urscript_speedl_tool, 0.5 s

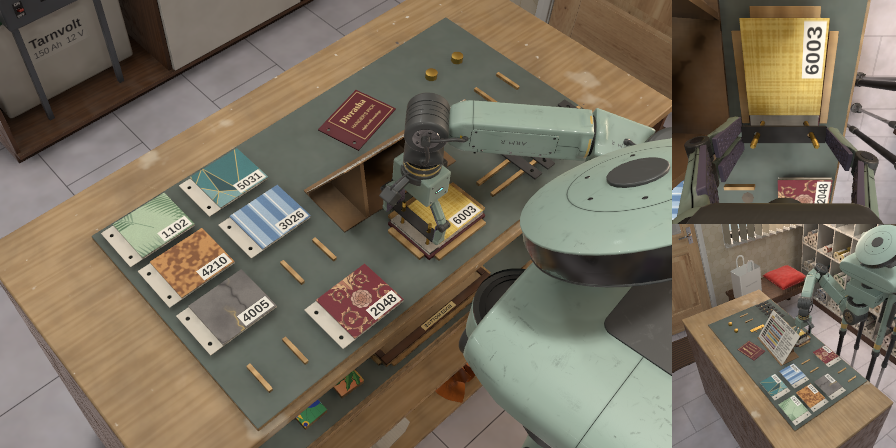R 132 1131 860, 0 100 0, 66 0 -75, 99. Base. Camera 1198, -1 80 60, 100 1 0

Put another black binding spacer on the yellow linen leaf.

speedl(in_tool([0.000, 0.000, 0.051, 0.00, 0.00, 0.00]), a=5)
rq_move(11)
set_base([0.000, 0.000, 0.000])
